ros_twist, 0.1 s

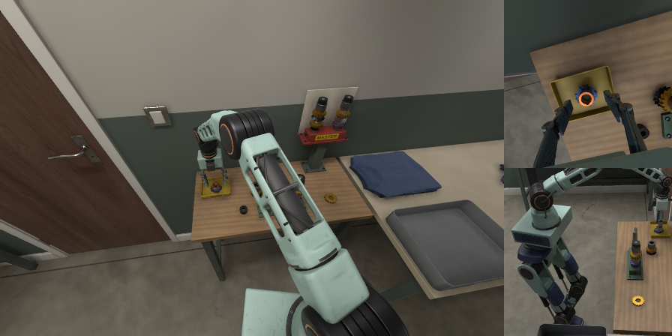R 554 364 58, 0 0 -100, 23 -97 0, 73. Base. Camera 0 142 750, 69 6 -72, 9 -100 0

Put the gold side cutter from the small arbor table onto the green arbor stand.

twist: {linear: {x: 0.042, y: -0.194, z: 0.089}, angular: {x: 0.00, y: 0.00, z: 0.00}}
gripper: {position: 0.073}
cmd_vel: {linear: {x: 0.000, y: 0.000}, angular: {z: 0.00}}
